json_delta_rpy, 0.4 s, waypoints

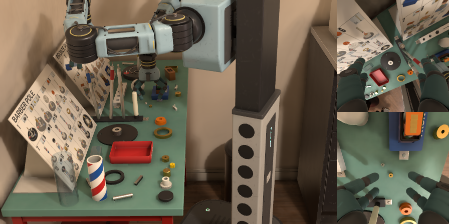R 355 -62 47, 0 -1 -100, -91 -41 1, 54, tips 19 -33 118, 19 37 122, -19 36 121, -19 -37 122. L 472 162 282, 0 0 -100, -10 -100 0, 112, tips 19 66 131, 19 -66 131, -19 -66 131, -19 66 131. Base. Camera -556 1457 906, 43 -77 -47, -89 -46 -5

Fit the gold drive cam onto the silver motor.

{"right": {"position": {"x": -2.1, "y": 21.4, "z": -14.0}, "rotation": {"roll": 0.4, "pitch": -0.3, "yaw": -0.5}, "grip": 0.25, "thumb": {"thumb_x": 0.0, "thumb_y": 9.4, "thumb_z": -9.1}, "index": {"index_x": 0.0, "index_y": -16.7, "index_z": -13.2}, "middle": {"middle_x": 0.0, "middle_y": -15.9, "middle_z": -11.2}, "ring": {"ring_x": 0.0, "ring_y": 16.7, "ring_z": -13.2}}, "left": {"position": {"x": 0.0, "y": -0.3, "z": 0.0}, "rotation": {"roll": 0.0, "pitch": 0.0, "yaw": 0.2}, "index": {"index_x": 0.0, "index_y": -0.1, "index_z": 0.0}, "ring": {"ring_x": 0.0, "ring_y": -0.2, "ring_z": -0.3}}, "base": {"forward": 0.4, "left": 0.0, "turn_left": 0.0}}
